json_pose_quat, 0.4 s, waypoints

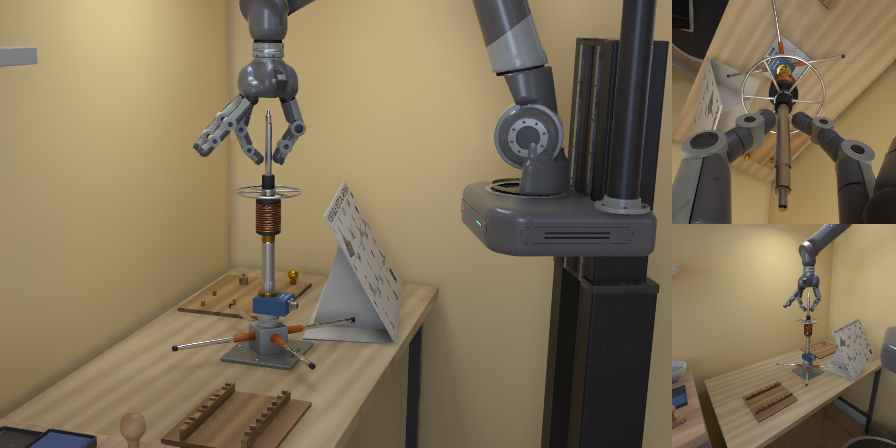R 532 -95 403, 0 0 -100, 98 20 0, 16, tips 0 -21 176, 30 124 157, 0 19 178, -30 124 157. Base. Camera 543 1617 656, -8 -97 -22, -100 8 2
{"arm": {"position": [0.532, -0.095, 0.403], "rotation": [0.002, -0.632, -0.775, 0.000], "gripper": 0.016, "thumb": [0.000, -0.021, 0.176], "index": [0.030, 0.124, 0.157], "middle": [0.000, 0.019, 0.178], "ring": [-0.030, 0.124, 0.157]}, "base": [0.000, 0.000, 0.000]}

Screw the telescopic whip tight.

{"arm": {"position": [0.532, -0.095, 0.402], "rotation": [0.001, -0.280, -0.960, 0.000], "gripper": 0.009, "thumb": [0.000, -0.016, 0.176], "index": [0.030, 0.124, 0.158], "middle": [0.000, 0.014, 0.178]}}
